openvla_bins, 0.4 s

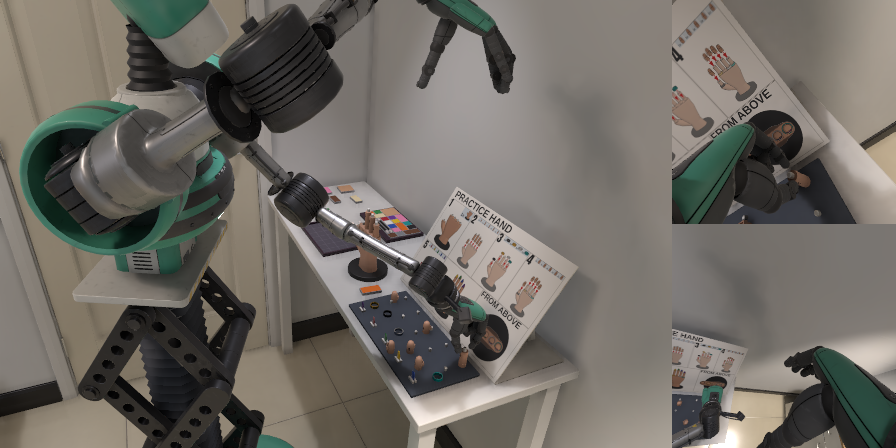R 194 -220 763, -1 88 47, 100 4 -4, 96, tips 15 -12 123, 21 106 124, 4 106 125, -13 107 122, -28 104 102. L 281 264 1068, 0 89 46, -93 17 -33, 8, tips 15 -30 124, 15 -63 125, 6 -43 74, -10 -40 66, -21 -39 60. Base. Camera 792, 1 -88 -47

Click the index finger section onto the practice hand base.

128 128 128 128 128 128 255 128 128 128 128 128 128 128 128 128 128 128 128 128 128 128 128 129 129 128 128 128 22 128 128 128 128 128 128 128 128 128 128 128 128 128 128 128 128 128 128
